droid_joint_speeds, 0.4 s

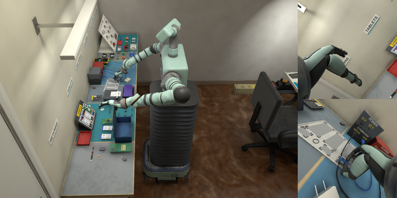R joints 15 60 -39 82 55 -34 45, 456 -413 7, 2 14 -99, 99 -11 0, 7, tips 14 25 91, 15 51 92, 6 38 53. L joints 44 124 -58 135 6 -26 112, 424 395 395, 56 6 -82, -82 17 -55, 81, tips 13 10 103, 18 -89 104, 3 -89 105. Torso joints 365. Base. Camera 186 1482 1450, -1 -75 -66, -100 1 0

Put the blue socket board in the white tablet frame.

[0.01, -0.01, -0.01, -0.02, 0.00, 0.01, -0.02, 1.00, 0.000, 0.000, 0.000, 0.000, 0.000, 0.000, 0.000, 0.000, 0.000, 0.00, 0.00, 0.00, 0.00, 0.00, 0.00, 0.00, 0.00, 0.000, 0.000, 0.000, 0.000, 0.000, 0.000, 0.000, 0.000, 0.000, 0.000, 0.000, 0.000, 0.000]
